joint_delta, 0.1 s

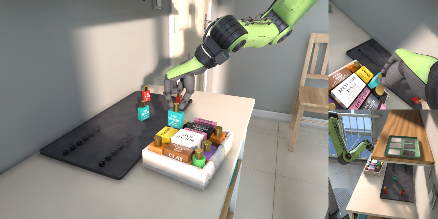R joints -19 42 122 -81 69, 377 -395 930, 4 -8 -100, 68 -73 8, 3, tips 15 35 124, 16 61 125, 7 45 62, -10 43 56. Torso joints 818. Base. Camera 711 115 1189, -45 -79 -41, -86 50 -1

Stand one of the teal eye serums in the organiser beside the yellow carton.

R502487475520492497t501510496i501490497r500500500 B500500500
